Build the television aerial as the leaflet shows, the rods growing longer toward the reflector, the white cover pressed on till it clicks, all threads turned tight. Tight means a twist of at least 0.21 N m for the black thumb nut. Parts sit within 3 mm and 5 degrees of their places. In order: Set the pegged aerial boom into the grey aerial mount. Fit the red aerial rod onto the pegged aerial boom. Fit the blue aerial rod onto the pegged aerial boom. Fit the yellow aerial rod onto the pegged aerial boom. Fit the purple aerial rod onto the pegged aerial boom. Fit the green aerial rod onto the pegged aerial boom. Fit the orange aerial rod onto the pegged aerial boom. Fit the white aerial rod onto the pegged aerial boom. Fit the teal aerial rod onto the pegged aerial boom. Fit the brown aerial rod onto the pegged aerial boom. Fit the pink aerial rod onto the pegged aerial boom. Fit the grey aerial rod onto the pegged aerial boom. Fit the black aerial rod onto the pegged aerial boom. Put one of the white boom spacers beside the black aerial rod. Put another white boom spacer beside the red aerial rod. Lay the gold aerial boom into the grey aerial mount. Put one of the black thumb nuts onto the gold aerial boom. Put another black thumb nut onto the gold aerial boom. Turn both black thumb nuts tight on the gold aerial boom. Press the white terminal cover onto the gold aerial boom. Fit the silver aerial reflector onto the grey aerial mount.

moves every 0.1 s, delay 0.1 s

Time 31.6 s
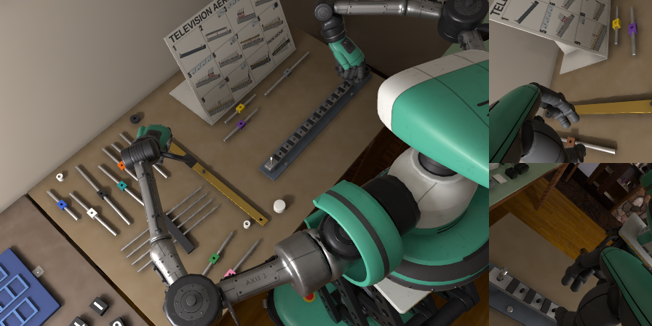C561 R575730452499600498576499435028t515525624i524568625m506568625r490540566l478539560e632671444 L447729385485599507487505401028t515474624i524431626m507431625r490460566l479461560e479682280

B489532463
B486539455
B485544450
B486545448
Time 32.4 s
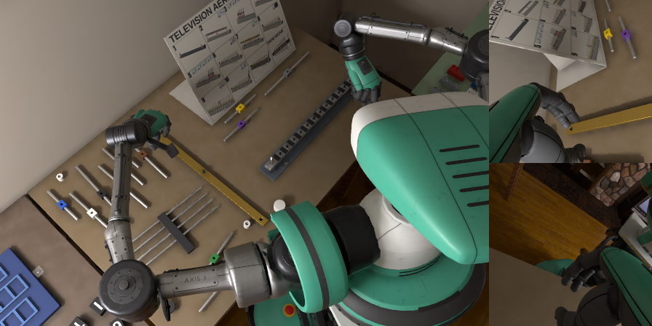C561 R584729431499600498558499419028t515525624i524568625m506568625r490540566l478539560e638671412 L443729397487599510464505407028t515474624i524431626m507431625r490460566l479461560e452682287

hold
hold
hold
hold
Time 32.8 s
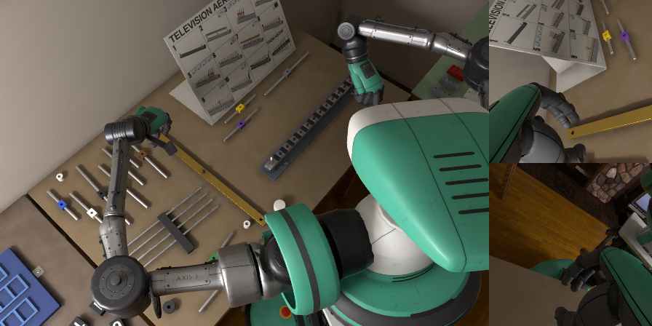C561 R585730429499600498556499417028t515525624i524568625m506568625r490540566l478539560e638671407 L444729398487599511462505408028t515474624i524431626m507431625r490460566l479461560e448682289

hold
hold
hold
hold
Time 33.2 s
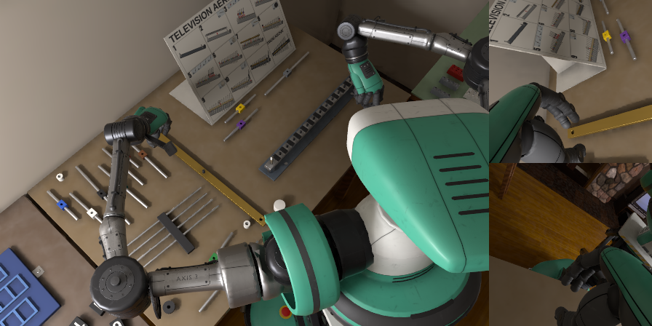C561 R585729429499600498556499417028t515525624i524568625m506568625r490540566l478539560e638671407 L443729398487599511462505408028t515474624i524431626m507431625r490460566l479461560e448682289

L493494500i500501500m500501500
L485492501500501500500
L473501502500505500500
L464516502500510500500
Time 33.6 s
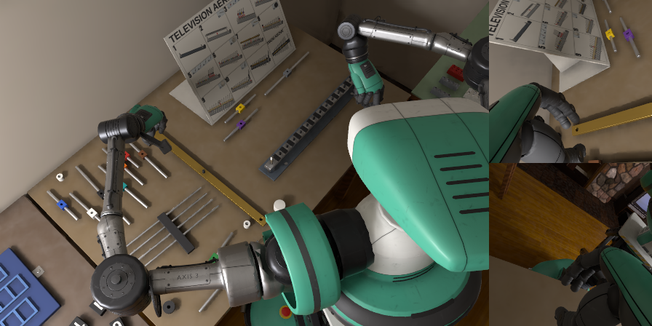C561 R585729429499600498556499417028t515525624i524568625m506568625r490540566l478539560e638671407 L440727398487599511461505408027t515474624i524432626m507432625r490460566l479461560e448682289

L457529502500516500500
L456535503500519500500
L460536503500517500500
L466532502500513500500
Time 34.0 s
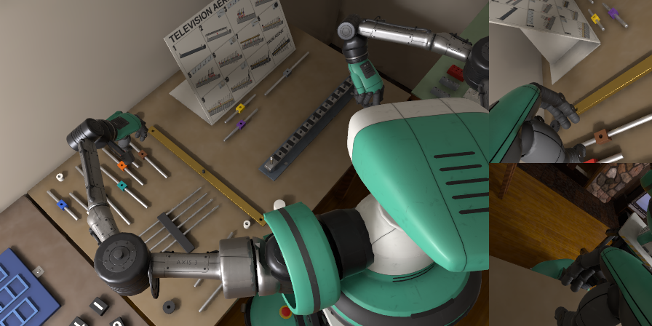C561 R585729429499600498556499417028t515525624i524568625m506568625r490540566l478539560e638671407 L423739399490599513442505419027t515474624i524432625m507432625r490460566l479461560e447684299

L475524500500508501500
L483516500
L491508500
hold
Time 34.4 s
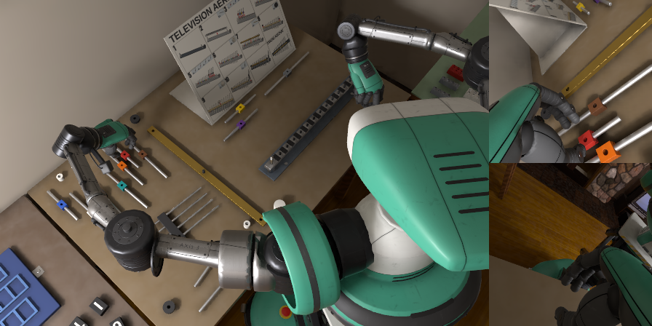C561 R585729429499600498556499417028t515525624i524568625m506568625r490540566l478539560e638671407 L414748400492599514434505425027t515474624i524432625m507432625r490460566l479461560e448689312

L500500500
hold
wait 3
L499499499
hold
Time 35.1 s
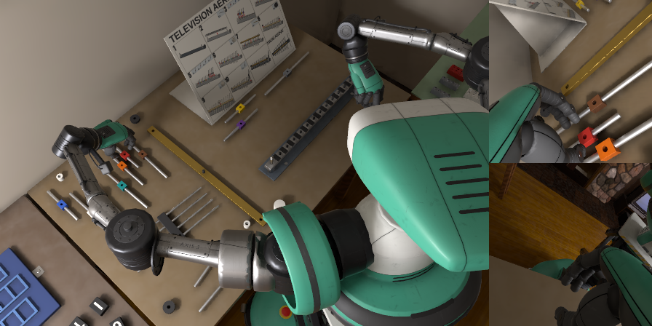C561 R585729429499600498556499417028t515525624i524568625m506568625r490540566l478539560e638671407 L413749400491599513434504425027t515474624i524432625m507432625r490460566l479461560e448689312

hold
hold
L501506500
L501512501
L501515501
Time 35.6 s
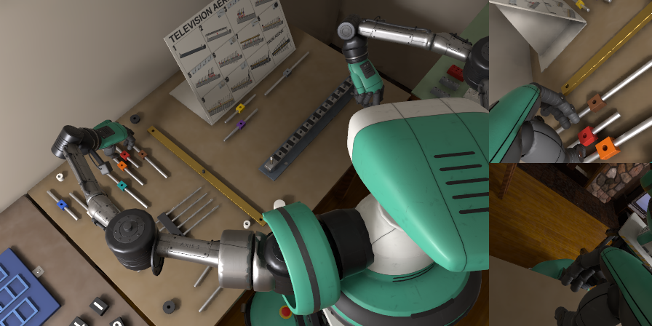C561 R585729429499600498556499417028t515525624i524568625m506568625r490540566l478539560e638671407 L413749400491599513434504425027t515474624i524432625m507432625r490460566l479461560e448689312

L500513500
L500508499
hold
hold
